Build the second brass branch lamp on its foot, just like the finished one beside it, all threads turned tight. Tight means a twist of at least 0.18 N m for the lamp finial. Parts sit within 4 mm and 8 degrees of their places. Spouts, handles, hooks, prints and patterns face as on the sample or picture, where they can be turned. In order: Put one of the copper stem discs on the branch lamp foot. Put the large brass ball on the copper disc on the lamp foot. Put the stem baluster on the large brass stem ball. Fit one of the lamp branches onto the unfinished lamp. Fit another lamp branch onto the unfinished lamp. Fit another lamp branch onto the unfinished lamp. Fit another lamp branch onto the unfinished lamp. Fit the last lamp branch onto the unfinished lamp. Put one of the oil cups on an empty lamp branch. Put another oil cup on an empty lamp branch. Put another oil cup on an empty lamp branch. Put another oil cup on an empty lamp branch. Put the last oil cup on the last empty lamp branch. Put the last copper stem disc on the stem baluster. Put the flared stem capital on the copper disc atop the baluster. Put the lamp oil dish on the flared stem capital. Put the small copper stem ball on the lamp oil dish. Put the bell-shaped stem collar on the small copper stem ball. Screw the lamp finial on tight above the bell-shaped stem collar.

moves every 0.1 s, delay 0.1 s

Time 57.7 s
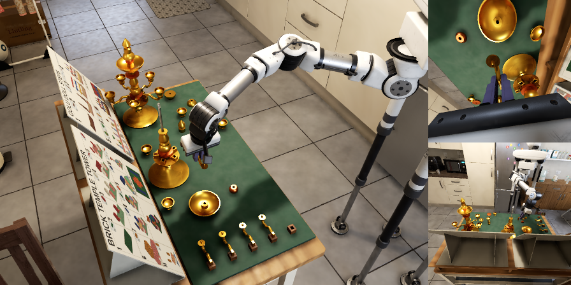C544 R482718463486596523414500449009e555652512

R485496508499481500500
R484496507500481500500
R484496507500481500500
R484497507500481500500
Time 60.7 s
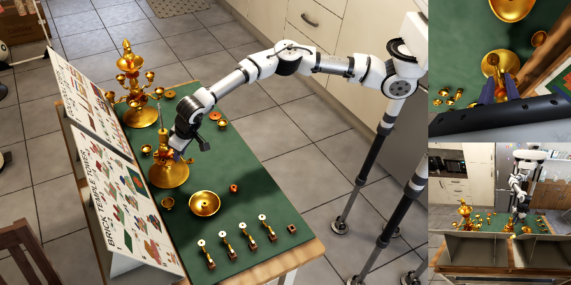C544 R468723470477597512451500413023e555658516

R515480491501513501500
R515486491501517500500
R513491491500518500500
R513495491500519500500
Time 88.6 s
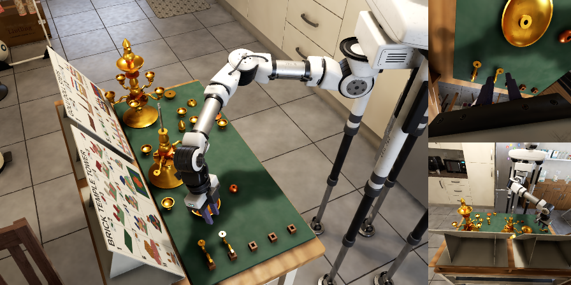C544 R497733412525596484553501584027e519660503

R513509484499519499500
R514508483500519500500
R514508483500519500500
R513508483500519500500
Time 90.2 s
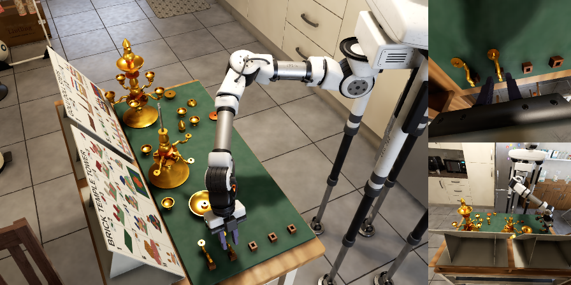C544 R508747399513595471590501543027e519659499

R500511500500501500473
R500507500
hold
R500501500
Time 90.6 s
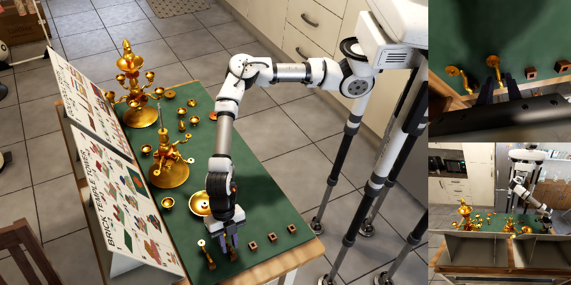C544 R508750399513595471591501542027e519661498

hold
hold
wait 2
R500491500
R500481501
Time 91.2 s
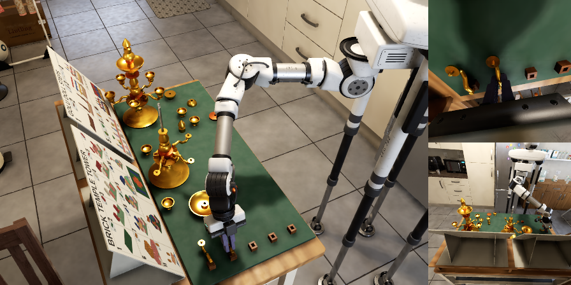C544 R508750399513595471591501542009e519661498

R500471504
R500465509
R498467524
R497472538501499500500
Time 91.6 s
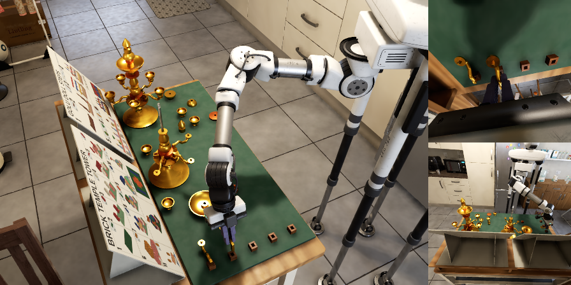C544 R508739401512595471591501542009e520654502

R496474546
R497474547501500500500
R497476547
R497476547
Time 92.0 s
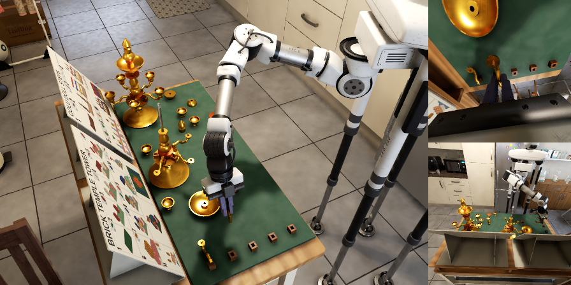C544 R506728418512595472590501543009e523645519

R497476547501500500500e514499546
R496475547e516502545
R495476547e519498542
R495478548e518505539
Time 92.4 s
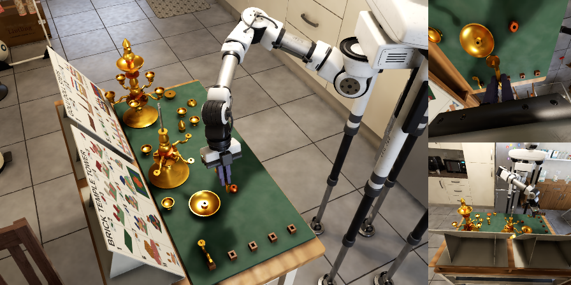C544 R504716441511596473591501542009e532641542

R491481548501500500500e518508537
R487486549e519505532
R483491549501500500500e519502528
R480495549
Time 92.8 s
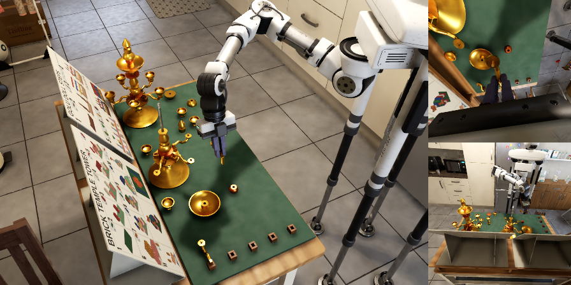C544 R501709459511596473591501542009e538643554

R477498547501500500500
R473500546
R468500542
R464500538501500501500
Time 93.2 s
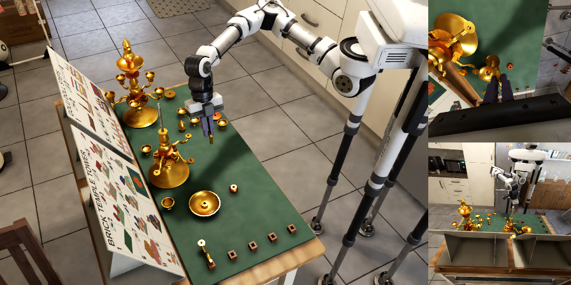C544 R491708480511596474591501542009e544645563

R459500532
R455501526
R451502517
R449504508501500501500
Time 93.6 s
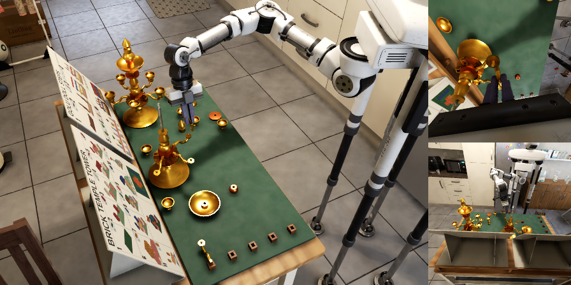C544 R471708495511596475591501542009e539650559

R452511497
R458518489
R470522486501500501500
R483522486
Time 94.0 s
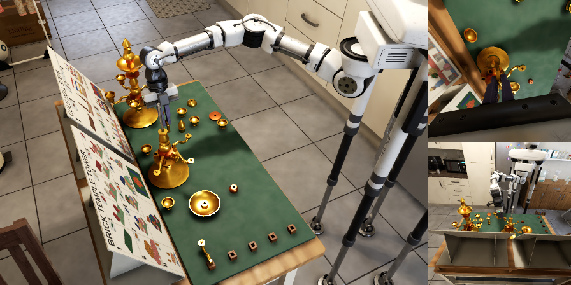C544 R454712494511596475590500543009e530655547

R493520488
R499515490
R501509494
R500503497
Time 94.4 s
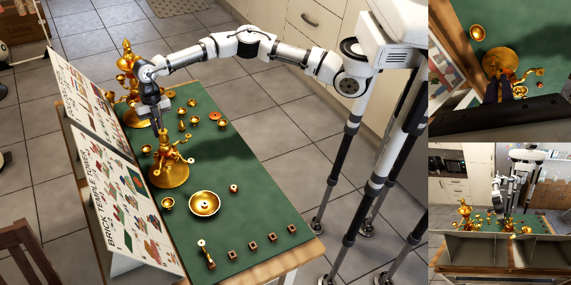C544 R450721489510597476590501543009e526660541

hold
hold
R501502500
R501505500
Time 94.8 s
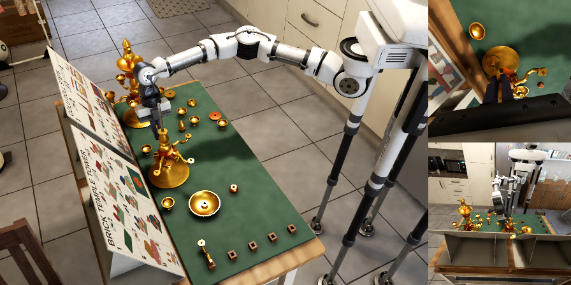C544 R450721489510597476590501543009e526660541

R501508500
R501510500
R500510500
R500509500
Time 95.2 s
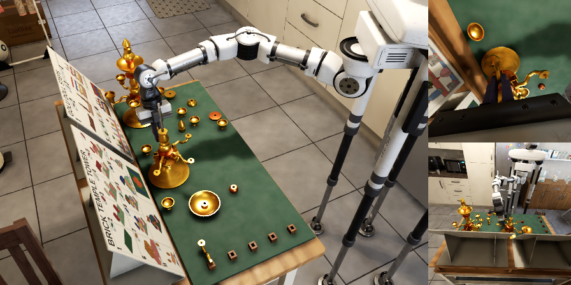C544 R450724489510597476590501543009e526662541

R500505500
hold
hold
R500500500501500500514
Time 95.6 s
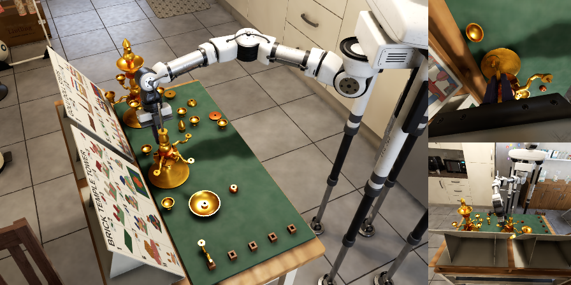C544 R450727489510596476590501543009e526663541

hold
hold
hold
hold
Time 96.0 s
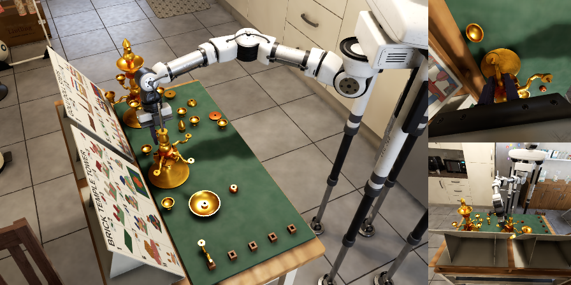C544 R450727489510597477590501543023e526663541

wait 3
R498491503
R498481507
R503469508
R513463508
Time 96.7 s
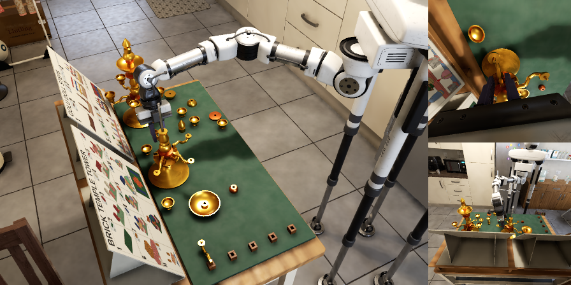C544 R450721491510597477590501543023e527659542

R527466506
R540476504
R546488503
R544496503
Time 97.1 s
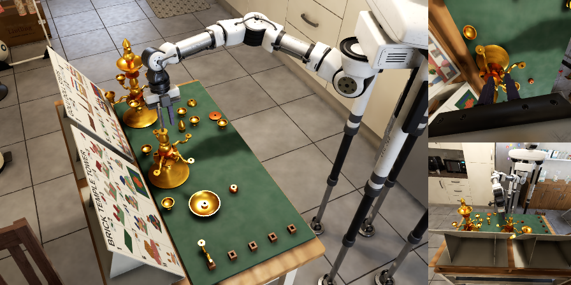C544 R460709493510597477590501543023e533652551

R535500502
R524501501
R512500500
R504500500
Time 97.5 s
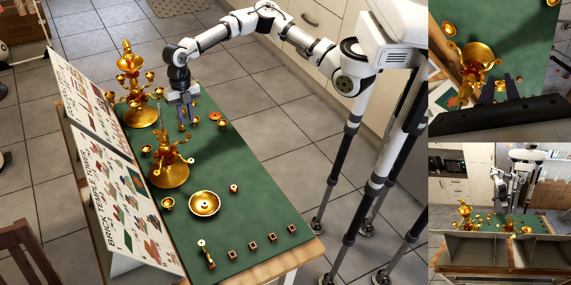C544 R476708494510597477590501543023e543647562

hold
hold
B501498500
B505492500
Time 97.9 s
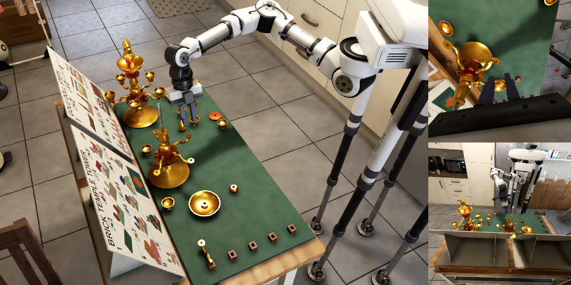C544 R476708494510597477590501543023e543647562

B511484500
B518475500
B523469500
B526464500
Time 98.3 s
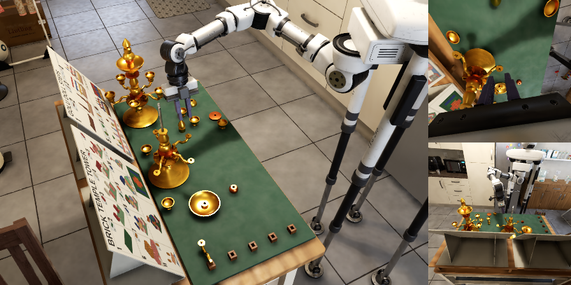C544 R471708502510597477590501543023e539647568

B527462500
B526462500
B524465500
B522470500
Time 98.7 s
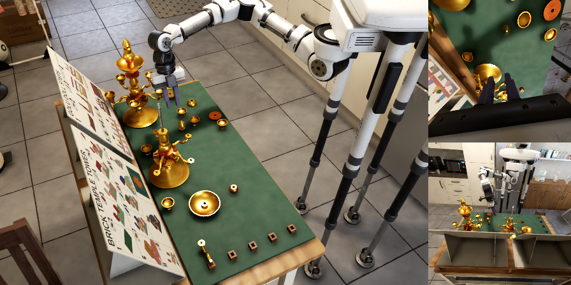C544 R458709520510597477590501543023e525648588

B517477500
B511484500
B505493500
hold
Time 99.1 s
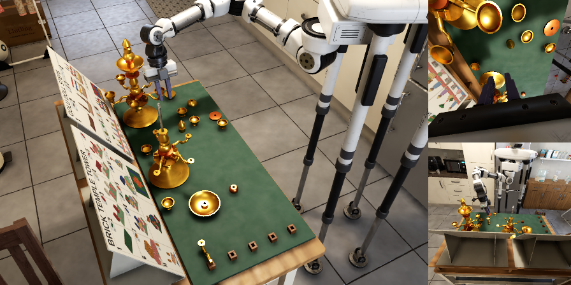C544 R453709527510597477590501543023e520648595

hold
hold
hold
hold
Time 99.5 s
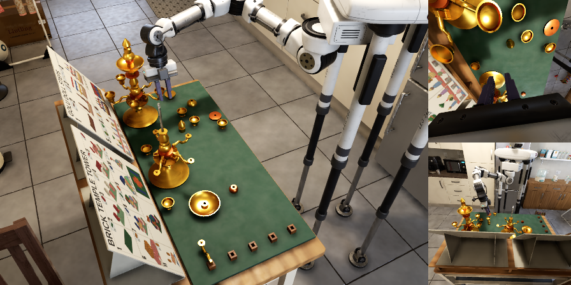C544 R453708527510597477590501543023e520648595

hold
R505501492500500500504
R511502484
R519504474
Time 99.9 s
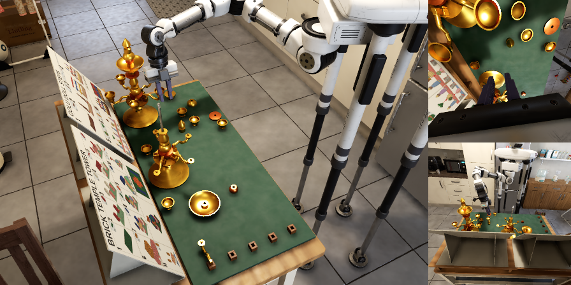C544 R454709525510597477590501543023e520647595

R525505466
R528506460499500499500
R529506458
R530506457
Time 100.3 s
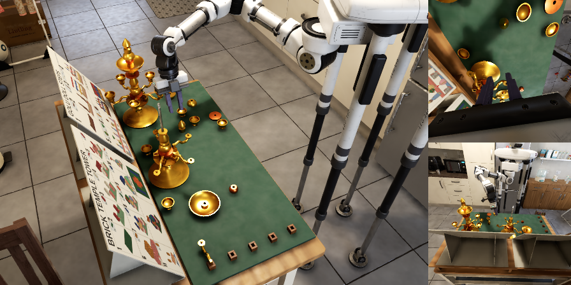C544 R467711508511596476590500543027e518645592

R531505458
R531505458499499500500
R530506457
R529506457
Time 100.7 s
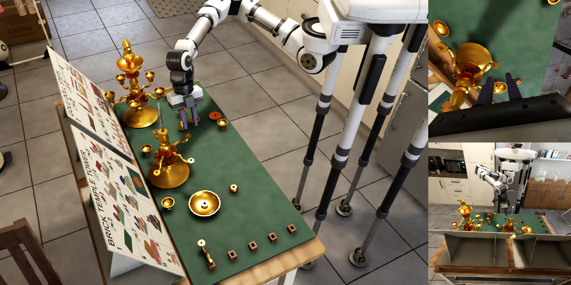C544 R480714490511596475590501543027e514643584

R528506457499500499500e485500475
R526507456e484502472
R523509454e483502466
R518511452499500500500
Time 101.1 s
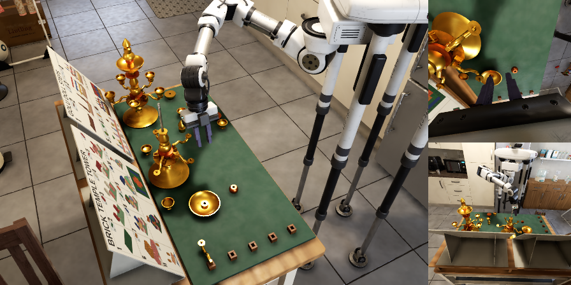C544 R491717471512596475590500543027e507642572

R513511450
R508513450
R504514450499500500500
R501515451
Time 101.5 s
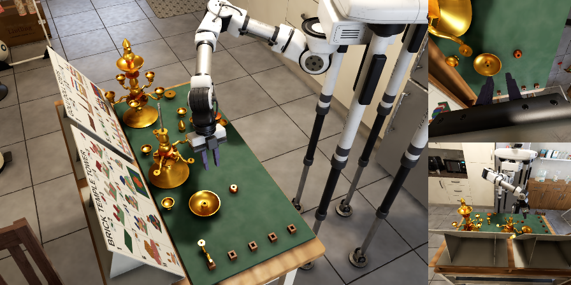C544 R495722452512596474590501543027e502644557

R498515450499500500500
R497515450
R497515450499500500500
R496515450
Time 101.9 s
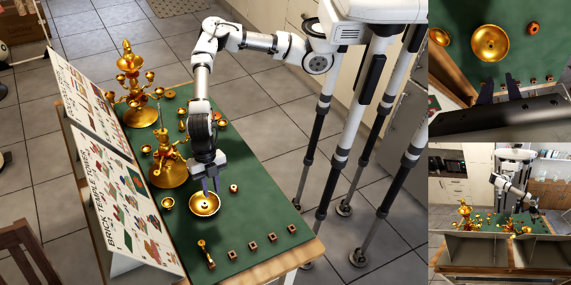C544 R495729428513595473590500544027e497652531

R496516450499500500500
R496516450
R496515451
R496514454499500500500
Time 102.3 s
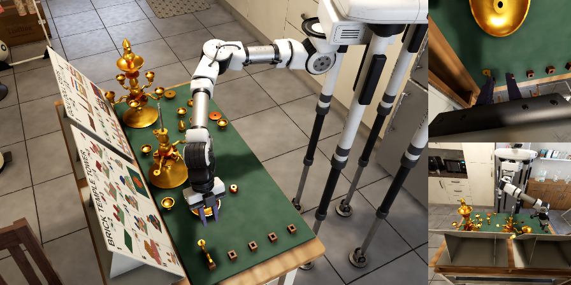C544 R494736406513595473590500544027e500661510

R497513458
R497510468
R498506479499500501500
R498503490
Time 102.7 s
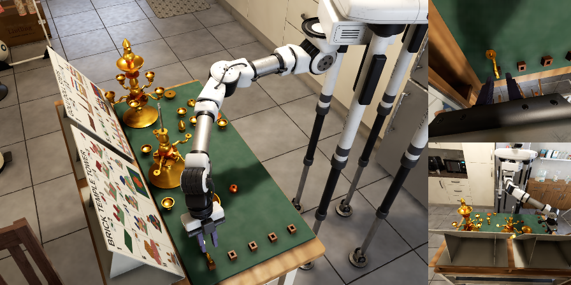C544 R493740392513595472590500544027e506667496

hold
hold
hold
R499506500
R499512500
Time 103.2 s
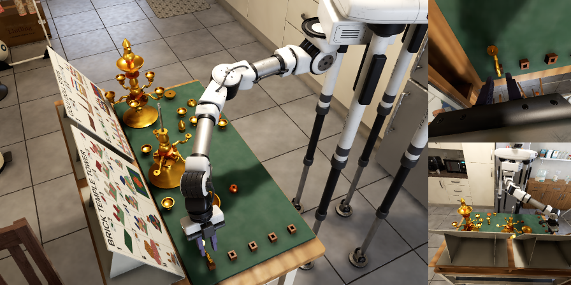C544 R493740391513595471590501544027e506668495

R499517500500501500500
R499518499
R500516499
R500512500500500500473
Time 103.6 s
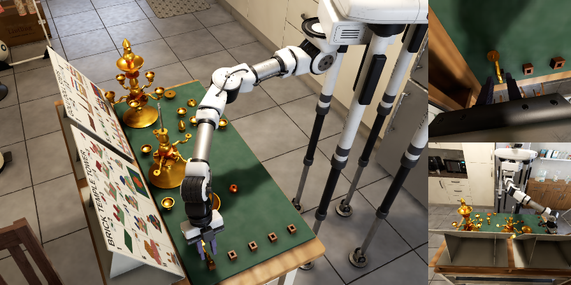C544 R492747391513595471590501543027e506671494

R500506500
R500502500
R500501500
hold
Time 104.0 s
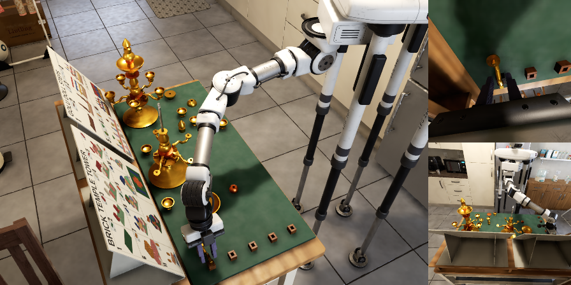C544 R493750391513595471590501543024e507673494

hold
hold
hold
R500491500
R499481501
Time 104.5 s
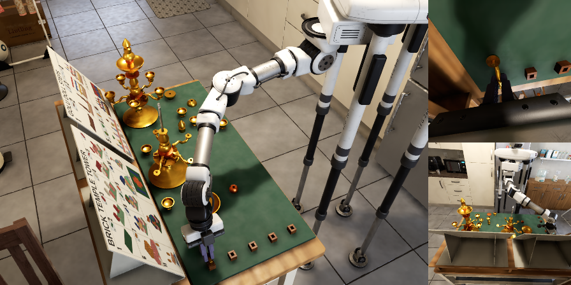C544 R493750391513595471590501543009e506672494

R498469502500499500500
R495463505500497500500
R486460513500492500500
R478462522501488500500
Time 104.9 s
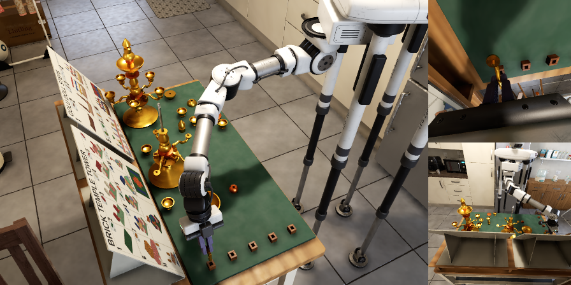C544 R491739392513595472590501545009e505667496

R473462527501486500500
R473462527501484500500
R472462527500484501500
R473463527500485501500
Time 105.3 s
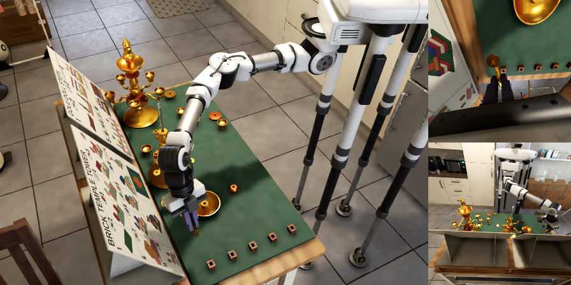C544 R480720404519595476577501564009e503659502

R472463528501485501500
R473464527501485500500
R473465528501484500500
R473469532501483501500
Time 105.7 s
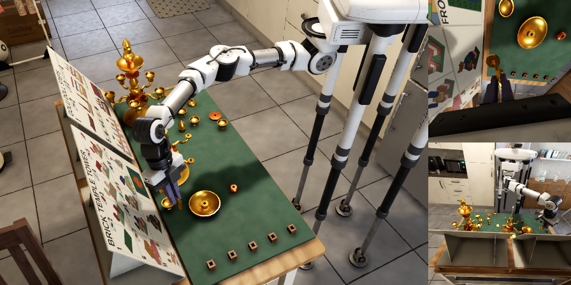C544 R469706414522596481563501578009e503655503

R472476538501482501500
R472485542501482501500
R475497545501482501500
R478507548501482501500
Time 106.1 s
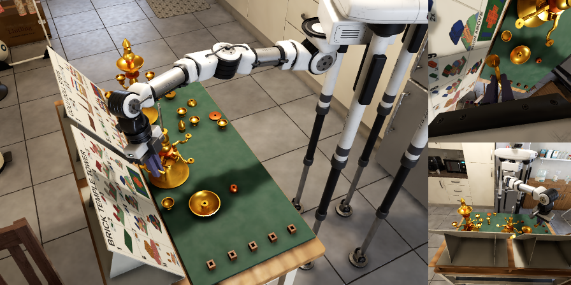C544 R457696430525596488541501591009e505653501

R481516549500483501500
R483522547500484501500
R484524546500484501500
R485524546501484501500
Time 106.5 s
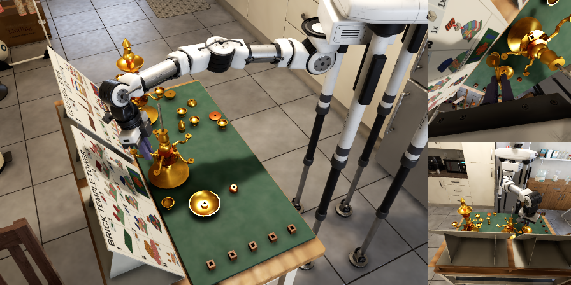C544 R448702450526596495517501599009e500654514

R485524545501485501500
R487524542500486500500
R492523533500490500500
R499522522500493501500
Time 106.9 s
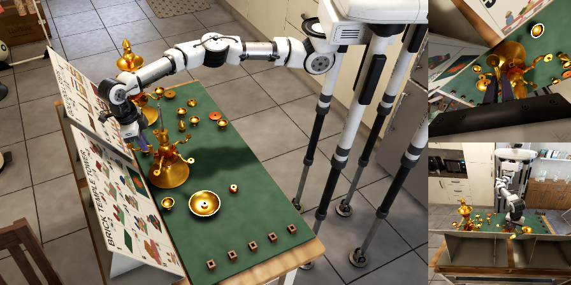C544 R442712469525597501494500600009e497658526

R504519512500496501500
R506515506
R505508502
R502503501
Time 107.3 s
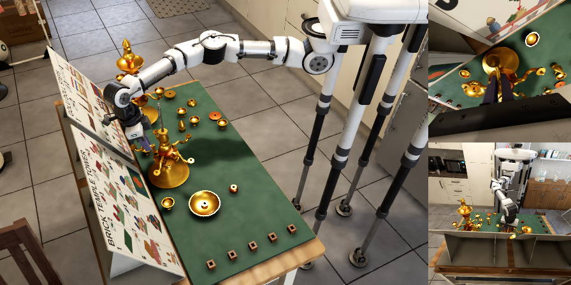C544 R443721476525597503487500599009e496661535

hold
hold
R500503499
R500506499
